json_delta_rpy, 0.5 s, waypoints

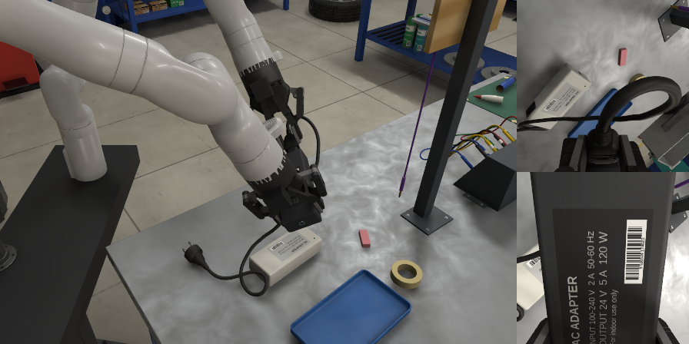R 613 -95 186, 45 19 -87, 89 0 46, 64. L 598 69 238, 42 -43 -80, 89 1 46, 27. Camera 549 -684 730, -1 79 -61, 100 1 0

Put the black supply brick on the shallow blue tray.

{"right": {"position": {"x": -2.4, "y": 8.8, "z": 4.1}, "rotation": {"roll": 0.3, "pitch": 0.2, "yaw": 0.5}, "grip": 0.60}, "left": {"position": {"x": -0.7, "y": -16.1, "z": -2.9}, "rotation": {"roll": 0.0, "pitch": -0.1, "yaw": 0.6}, "grip": 0.15}}
